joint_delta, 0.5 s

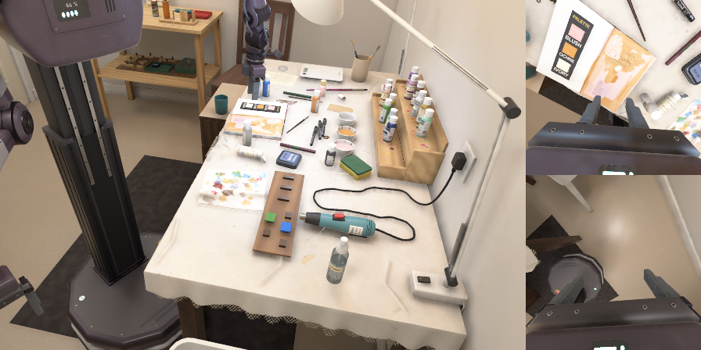R joints -8 -6 37 101 -20 -91 -17, 349 -402 846, 0 0 -100, 0 -100 0, 110. L joints 13 110 -97 102 -8 10 -34, 74 570 898, -3 -4 -100, 86 -50 0, 45. Torso joints 870. Base. Camera 907 -369 1491, -50 61 -61, 75 66 5

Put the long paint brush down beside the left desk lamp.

L494398473222456841582500 B500500500
